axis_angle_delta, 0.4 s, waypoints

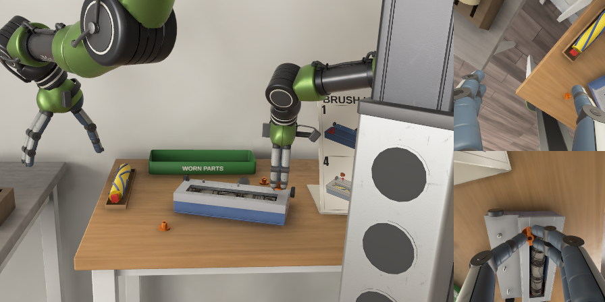R 291 -238 84, -4 7 -100, -57 82 8, 7, tips 0 -13 144, 12 11 147, -12 11 147. L 569 142 170, 0 0 -100, -18 -98 0, 126, tips 0 75 145, 12 -74 147, -12 -74 147. Base. Camera -311 638 474, 63 -72 -29, -75 -67 3

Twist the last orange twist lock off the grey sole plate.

right position: -8.7 8.1 -0.2; rotation: -0.01 0.01 -1.00 47.3; gripper: 0.0; thumb: 0.0 1.7 -0.9; index: 0.0 -1.6 -0.7; middle: 0.0 -1.5 -0.7
left position: 0.0 0.0 0.0
base: 0.0 0.0 0.0
